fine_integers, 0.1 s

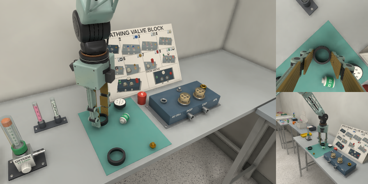R 886 -10 25, 0 0 -100, 64 -77 0, 56. Base. Camera 367 147 512, 70 -43 -57, -50 -86 4
88636,-1047,2528,-29496,-10760,-28,5640,0,0,0

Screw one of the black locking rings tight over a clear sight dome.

88616,-1268,4764,-29499,-10762,-43,4701,6,-7,-2
